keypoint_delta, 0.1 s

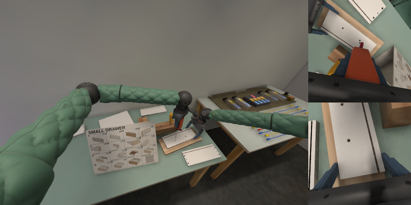R 304 764 551, -46 87 -19, -38 0 93, 100. L 162 565 478, 0 100 0, -71 0 -71, 42. Base. Camera 800, 0 63 78, 100 0 0

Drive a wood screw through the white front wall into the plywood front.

R500500500495500510503500491 L500500500507500508492500493 B500500500
